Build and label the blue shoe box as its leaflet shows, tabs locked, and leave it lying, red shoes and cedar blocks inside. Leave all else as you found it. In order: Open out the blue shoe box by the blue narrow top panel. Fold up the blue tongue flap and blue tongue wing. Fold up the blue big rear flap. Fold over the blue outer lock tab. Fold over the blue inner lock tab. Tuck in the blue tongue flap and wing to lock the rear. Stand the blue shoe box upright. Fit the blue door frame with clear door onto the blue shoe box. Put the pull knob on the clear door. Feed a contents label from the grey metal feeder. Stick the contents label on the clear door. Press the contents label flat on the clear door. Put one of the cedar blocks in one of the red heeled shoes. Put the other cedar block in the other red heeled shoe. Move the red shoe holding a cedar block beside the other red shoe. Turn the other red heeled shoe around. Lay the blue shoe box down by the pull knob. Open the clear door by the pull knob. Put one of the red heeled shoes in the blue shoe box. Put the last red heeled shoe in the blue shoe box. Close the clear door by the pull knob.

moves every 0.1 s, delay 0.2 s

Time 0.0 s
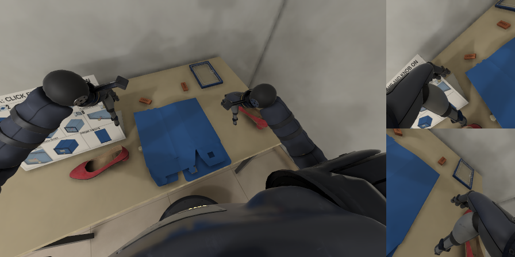C558 R540627353500600500469500595096t515488623i521606624m504606625r487607622l472604602e599613278 L430601335500600500531500405096t515512623i521394624m504394625r487393622l472396602e380582261 E482558

hold
E509499
E533497
E566493
E598490
E621487
E632486
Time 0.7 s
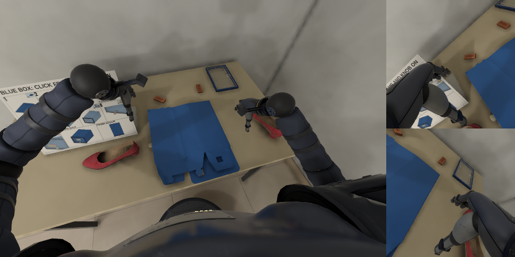C557 R560627344500600500486500599096t515488623i521606624m504606625r487607622l472604602e606614260 L448602345500600500514500401096t515512623i521394624m504394625r487393622l472396602e387582281 E492557

E627486
E608489
E576492
hold
hold
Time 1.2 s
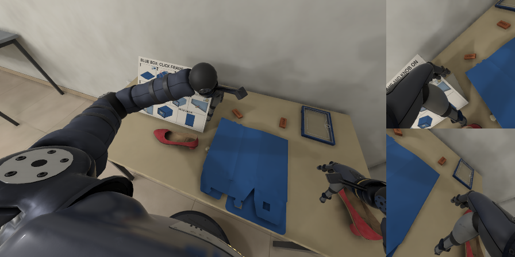C553 R615629283500600500549500587096t515488623i521606624m504606625r487607622l472604602e600615189 L527603352500600500451500413096t515512623i521394624m504394625r487393622l472396602e439583339 E529553

hold
hold
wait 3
E493500
E471498
E439496
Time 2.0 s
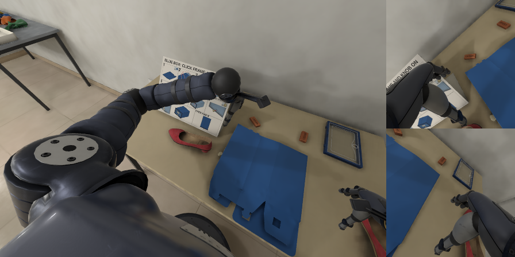C552 R619629271500600500557500582096t515488623i521606624m504606625r487607622l472604602e596615179 L539603349500600500443500418096t515512623i521394624m504394625r487393622l472396602e450584344 E535552

E410495
E394494
E398494
E421495
hold
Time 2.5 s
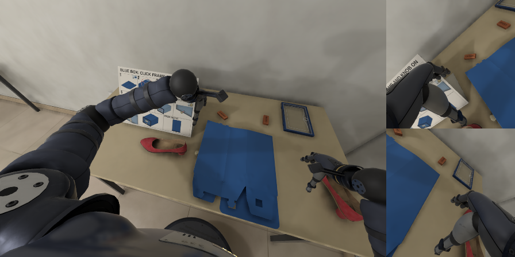C551 R600629308500600500528500596096t515488623i521606624m504606625r487607622l472604602e607615213 L499603355500600500472500404096t515512623i521394624m504394625r487393622l472396602e416584322 E516551

hold
hold
hold
hold
hold
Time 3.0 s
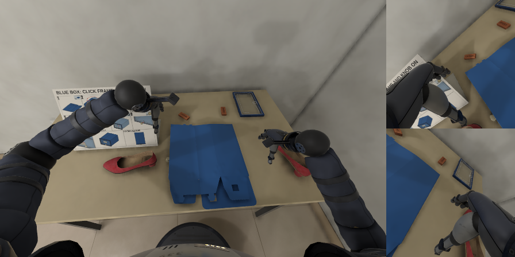C550 R576629332500600500500500600096t515488623i521606624m504606625r487607622l472604602e608616243 L465604350500600500499500400096t515512623i521394624m504394625r487393622l472396602e395584295 E500550

hold
R483502512499499500500t500506501i500494501m500493500r500493500l500495503 L504501505507503500500
R466505525498499500500t500512501i500488501m500488500r500488500l500491505 L508502511515506500500
R459506530498499500500t500512501i500486501m500488500r500488500l501491504 L508504513517507499500
R459506530497499500500t500506500i500496500m500499500r500494500l501495502 L508504513517507498500
R460506529497499500500t500514501i500494501m500497500r500494500l500496502 L508503512517507498500
R461505528498499500500t500503500i500498500m500496500r500497500 L508503512518506498500
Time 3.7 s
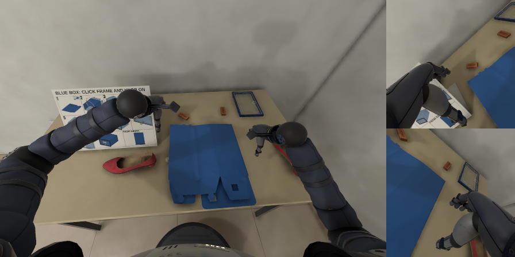C550 R564631340500600497499503600081t515499624i521594626m504595625r488595622l472596607e601619256 L468604354501599517493517402096t515512623i521394624m504394625r487393622l472396602e394587293 E500550

R460506528498499500500t500501500r500497500 L508504512518506497500
R460506529498499500500t500502500m500499500 L508504513517507496500
R460506529498498500500t501522498i500491500m500495500 L508504514517507496500
R460505529t500499500i500499500m500498500 L507504512516506496500
R461505528499499500500 L505503507509504497500
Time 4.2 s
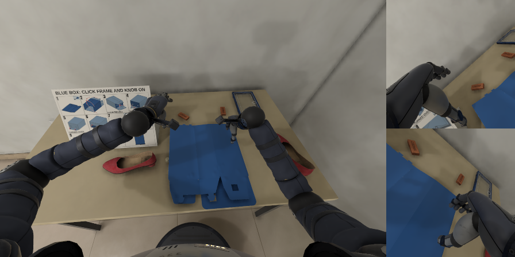C550 R542635356501600491497509600070t515505625i521590626m504591625r488590622l472592608e583619276 L473606362510587548482549414096t515512623i521394624m504394625r487393622l472396602e391593286 E500550

R460506528498499500500e476482531 L501501502503501499500e498500499
R460506529498499500500e484474534 L500500500
R462506529498499500500e477475530
R461506529498499501500e466478525
R463505526498499501500e463479520
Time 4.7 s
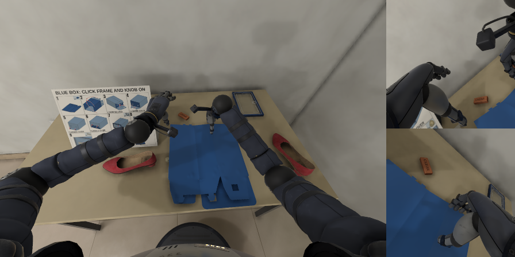C550 R520638372502599487494513599069t515505625i521589626m504589625r488590622l472592608e568611294 L475607366516579559480561424096t515512623i521394624m504394625r487393622l472396602e391596282 E500550

R477503516
R493501505
hold
hold
hold
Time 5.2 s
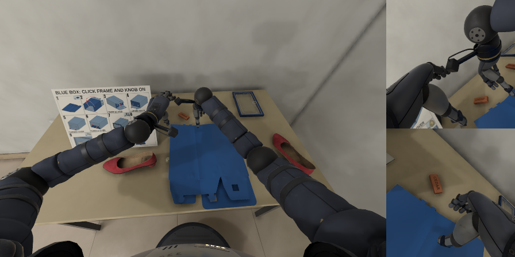C550 R505640383502599484493516598069t515505625i521589626m504589625r488590622l472592608e554602302 L475607366516579559480561424096t515512623i521394624m504394625r487393622l472396602e391596282 E500550

hold
L499500500
hold
hold
hold
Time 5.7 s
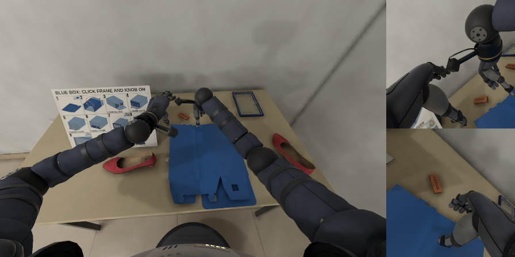C550 R505640383501599484493516599069t515505625i521589626m504589625r488590622l472592608e554602302 L475607366516579559480561424096t515512623i521394624m504394625r487393622l472396602e391596282 E500550

hold
R497512499
R494524498
R494526498
R496521498500499500500
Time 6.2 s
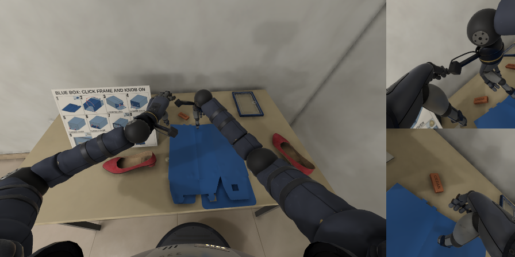C550 R505644382501599484493516599069t515505625i521589626m504589625r488590622l472592608e554603302 L475607366516579559480561424096t515512623i521394624m504394625r487393622l472396602e390596282 E500550

R498515498
R499510499
R500505500
hold
hold
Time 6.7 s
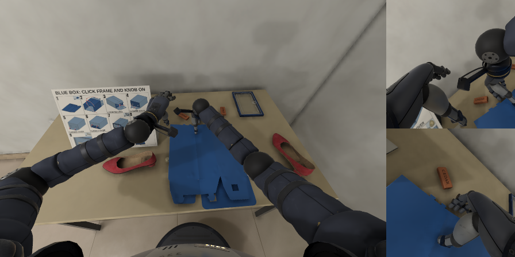C550 R503653382501599484492516598069t515505625i521589626m504589625r488590622l472592608e551605300 L475607366516579559480561424096t515512623i521394624m504394625r487393622l472396602e390596282 E500550

R501499493i500501500
R503497486
R505497479
R507498475
R509500473
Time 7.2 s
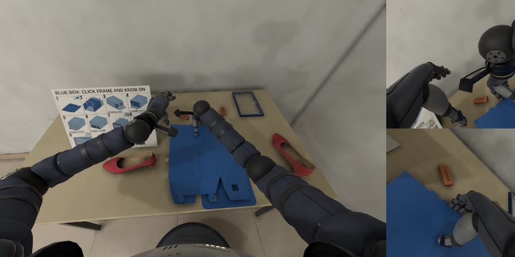C550 R504652378501599485492516598070t515505625i521590626m504590625r488590622l472592608e554607298 L475607366516579559480561424096t515512623i521394624m504394625r487393622l472396602e391596282 E500550

R509500473
R509500473
R509500473
R509500473e517509485
R508498476m500499500
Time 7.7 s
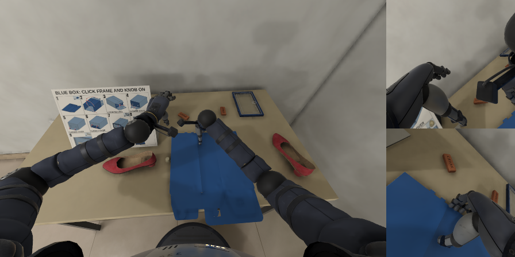C550 R509652363501599485492515599070t515505625i521590626m504590625r488590622l472592608e563616289 L475607366516579559480561424096t515512623i521394624m504394625r487393622l472396602e390596282 E500550

R504489492
R500477509
R498461511e505479525
R499455504e515471529
R501470500500501500500e512479519
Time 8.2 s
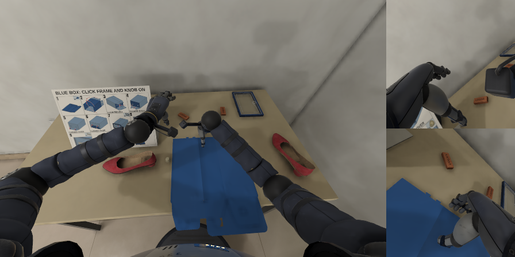C550 R511647358501599485492515599070t515505625i521590626m504589625r488590622l472592608e567617286 L475607366516579559480561424096t515512623i521394624m504394625r487393622l472396602e390596283 E500550

R501490499
hold
hold
hold
hold
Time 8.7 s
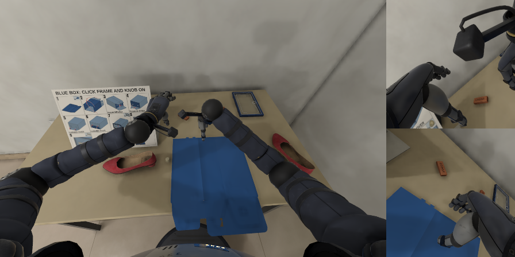C550 R511635358501599484493516599070t515505625i521590626m504589625r488590622l472592608e572609294 L475607366516579559480561424096t515512623i521394624m504394625r487393622l472396602e390596282 E500550

R512481500500502500500t500497500i500503500m500503500r500503500l500502499 L503497486508502498500t500492501i500508501m500508500r500508500l500506503
R524462500500504501500 L505495472515504496500t500489501i500512501m500512500r500512500l500509505
R529455499500504502500 L506494466517504495500t500487501i500513501m500512500r500512500
R528457498499504501500 L507494467517504495500t500488500i500511500m500512500r500512500l501506503
R528457499499505501500 L507495469517505494500t500488500i500511500m500512500r500512500l501509503e497518467
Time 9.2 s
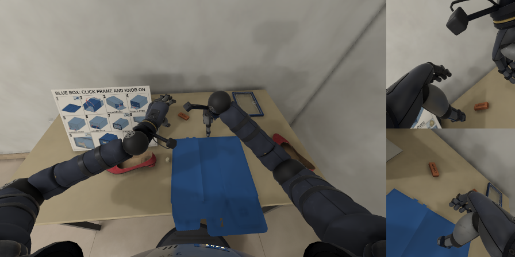C550 R517624358499599485497515599075t515502625i521592626m504592625r488592622l472593607e575607295 L476605359521569569480572434084t515503624i521405625m504403625r488403622l472402606e389600276 E500550

R528457500499505501500e515481510 L506496469517505494500t500488500i500510500m500512500r500512500l500510502e498516467
R528457500499504501500e524471512 L506495469517504494500t500488500i500511500m500512500r500512500l500512501
R526460500500504501500e529465511 L506495470515504494500t500489500i500512500m500512500r500512500l499507499
R517475499500503501500e520476506 L505498481509503496500t500491500i500512500m500512500r500512500l500505498
Lt500491500i500506500m500505500r500505500l500508499
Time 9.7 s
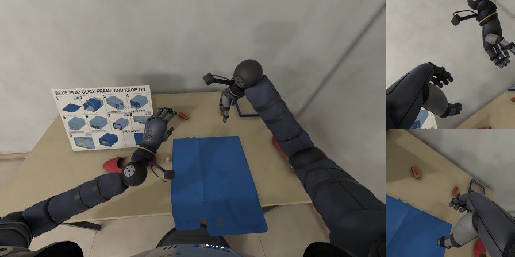C550 R531602358496599484504516599075t515502625i521592626m504592625r488593622l472594607e584597300 L480601344532544584484590459051t515486625i521420626m504420625r488420622l473417611e388609258 E500550

Lt500497500i500506500m500505500r500505500l500510500
Lt500497500m500504500r500503500l500505500
Lt500497499i500503499m500502499l500503500
Lt501484496i500508497m500504498
L501499499t500497500i500502500m500501500
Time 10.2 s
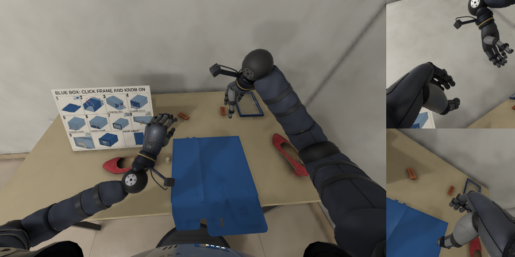C550 R535596358495599484507517598075t515502625i521592626m504592625r488593622l472594607e589590301 L481600339536536586486593466027t515476625i521434626m504433625r488432622l473430609e388611253 E500550

Lt501491498i500505499m500503500l500501500
Lt499506502i500495501m500499501
Li500496501
hold
hold
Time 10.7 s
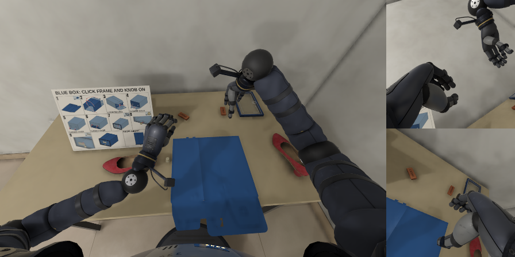C550 R535596358495599484507517598075t515502625i521592626m504592625r488593622l472594607e589591302 L482600339536536586486593466018t515468624i521436625m504435625r488433622l473431609e388611254 E500550

B499500503
B498500510
L500499499 B495500521
R499499499 B492500533
R498499499 B489500544
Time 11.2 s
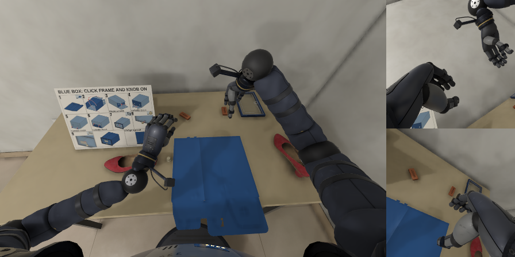C550 R535596358494599484506517598075t515502625i521592626m504592625r488593622l472594607e590591301 L481600339536536586486593466023t515472625i521434626m504434625r488433622l473431609e388611255 E500550

L498499499 B487499553
B485499561
R499499500 B484499566
L500500499 B483499571
B482499575
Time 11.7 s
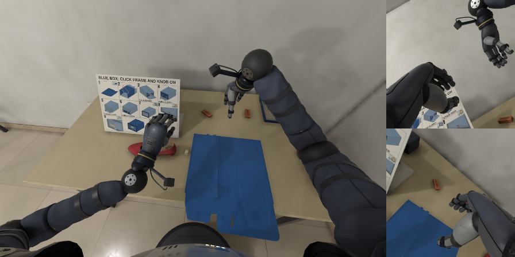C550 R535596358494599484506517598075t515502625i521592626m504592625r488593622l472594607e591591300 L481600339536536586486593466023t515472625i521434626m504434625r488433622l473431609e389611257 E500550

B481499577
B481499577
R500500499 B481499576
B482499573
B484499569
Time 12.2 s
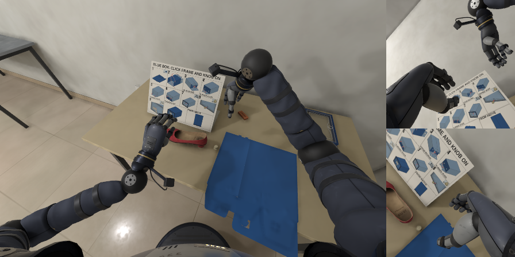C550 R535596358495599484507517598075t515502625i521592626m504592625r488593622l472594607e591590300 L481600339536536586486593466023t515472625i521434626m504434625r488433622l473431609e389611258 E500550

B485499562
B487499554
B489499545
R502500500 B491499535
B494499524
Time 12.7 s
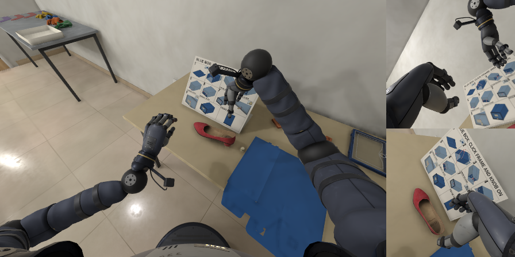C550 R535596358495599484507516598075t515502625i521592626m504592625r488593622l472594607e590590301 L481600339536536586486593467023t515472625i521434626m504434625r488433622l473431609e389611256 E500550

L502500501 B497500513
R502500500 B498500501
B495500490
R501500500 B489500478
R501499498 L501499498 B483500466
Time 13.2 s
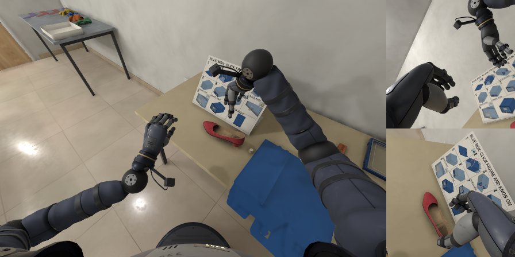C550 R535596358495599484507517598075t515502625i521592626m504592625r488593622l472594607e589590302 L482600339536536586486593466023t515472625i521434626m504434625r488433622l473431609e388611253 E500550

B477501454
R502499498 L502499498 B472501444
B468501437
B465502431
B463502426
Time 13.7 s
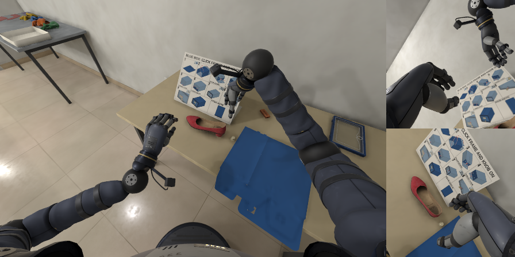C550 R536596358495599484507517598075t515502625i521592626m504592625r488593622l472594607e587590305 L482600339536536586486593466023t515472625i521434626m504434625r488433622l473431609e388611253 E500550

B461503424
R500500499 B461503423
L500500500 B461503424
L500500500 B463503428
B465502433
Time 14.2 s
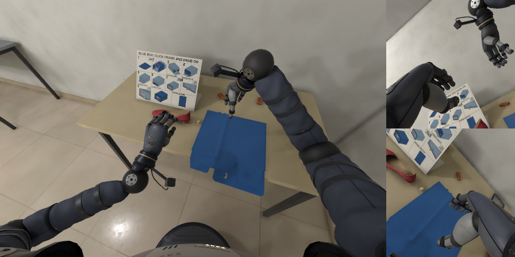C550 R536596358494599484506516598075t515502625i521592626m504592625r488593622l472594607e587591306 L482600339536536586486593467023t515472625i521434626m504434625r488433622l473431609e387611253 E500550

B469502440
B473502448
R499500501 B478501457
L499500501 B484501470
L498501501 B490501481
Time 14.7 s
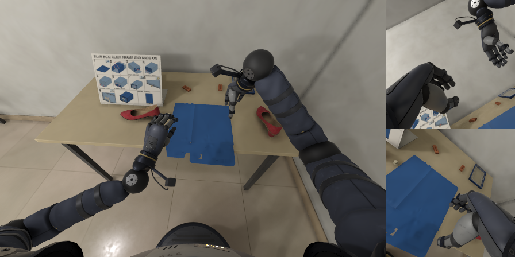C550 R536596358494599484506516598075t515502625i521592626m504592625r488593622l472594607e588591304 L482600339536536586486593467023t515472625i521434626m504434625r488433622l473431609e388612254 E500550

R498501502 L498501501 B495501492
R498501502 L498501501
hold
hold
hold
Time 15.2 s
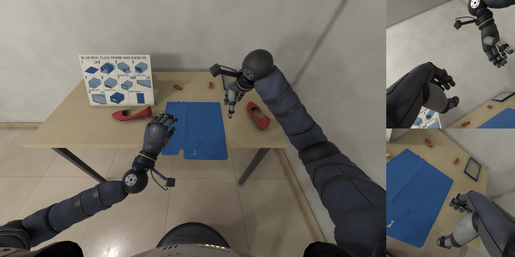C550 R535596358494599484506516598075t515502625i521592626m504592625r488593622l472594607e589591301 L482600339536536586486593466023t515472625i521434626m504434625r488433622l473431609e388611254 E500550

B500500500
hold
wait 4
R500502500 L500502500
R500507500e500507500 L500507500e500507500
R500514500e500514500 L500513500e500514500
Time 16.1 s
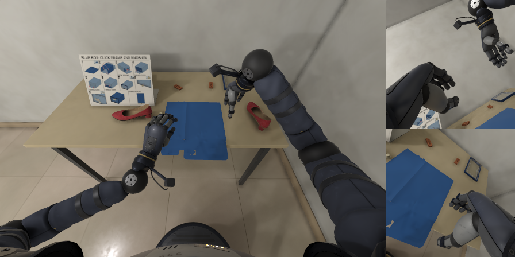C550 R535596358494599484506516598075t515502625i521592626m504592625r488593622l472594607e589591302 L482600339536536586486593466023t515472625i521434626m504434625r488433622l473431609e388611254 E500550

R500519500e500519500 L500519500e500519500
R500523500e500522499 L500523500e500521499
R500526500e501524498 L500526500e501522498
R500523500e501522499 L500523500e501521499
R500519500e500520500 L500520500e500520500
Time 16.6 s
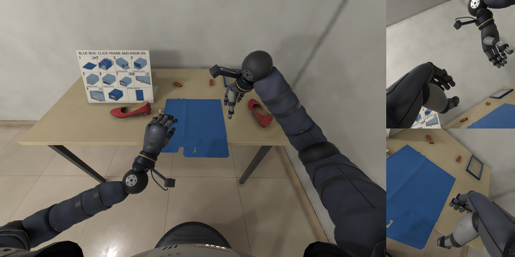C550 R535597358494599484507517598075t515502625i521592626m504592625r488593622l472594607e589591301 L482601339536536586486593466023t515472625i521434626m504434625r488433622l473431609e388611253 E500550

R500519500e500519500 L500519500e500520500
R500518500e500519500 L500518500e500519500
R500519500e500519500 L500519500e500519500
R500518499e500519500 L500518500e499519501
R500519499e500520500 L500519499e499520501
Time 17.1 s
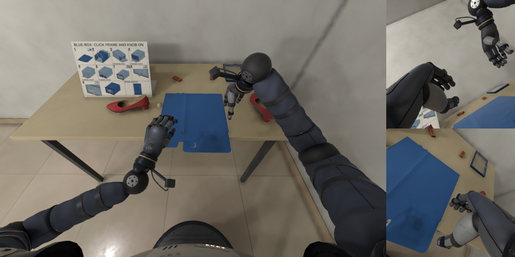C550 R535598358494599484506516598075t515502625i521592626m504592625r488593622l472594607e589592301 L482602339536536586486593466023t515472625i521434626m504434625r488433622l473431609e389612253 E500550

R500521500e500521500 L500520499e500521500
R500521500e500521500 L500520500e500521500
R501520500e500520500 L500520500e500520500
R500518500e500519500 L500519500e500520500
R500519500e500520500 L500520500e500520500
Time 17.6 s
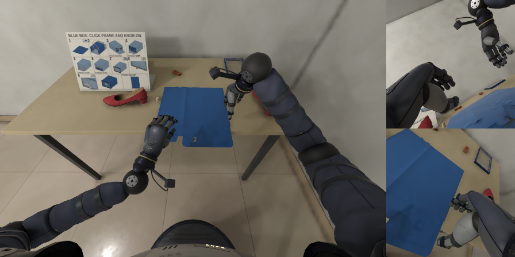C550 R535598358495599484507517598075t515502625i521592626m504592625r488593622l472594607e589592301 L482602339536536586486593466023t515472625i521434626m504434625r488433622l473431609e389612253 E500550

R500519500e500520500 L500519500e500520500
R500517500e500518501 L500516500e499519502
R500511500e499513502 L500511500e499515503
Le499507501
hold
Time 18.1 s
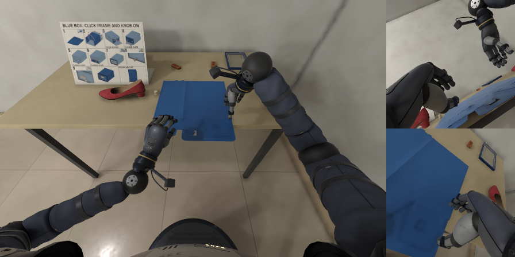C550 R535597358494599484506516598075t515502625i521592626m504592625r488593622l472594607e589591301 L482601339536536586486593467023t515472625i521434626m504434625r488433622l473431609e388611253 E500550

hold
hold
hold
hold
hold
hold
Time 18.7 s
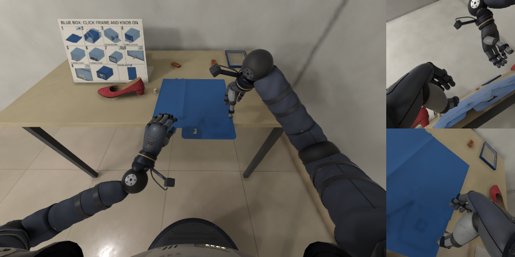C550 R535596358494599484506516598075t515502625i521592626m504592625r488593622l472594607e589591302 L481600339536536586486593466023t515472625i521434626m504434625r488433622l473431609e388611254 E500550

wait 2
R499504499 L503513512
R499507499e505499498 L505525523
R499508500e508497498 L504525518
R499507499e507497498 L502518508
R498507498e506498498 L502510506
R498507499501501500500e506498498 L502505509t500501500
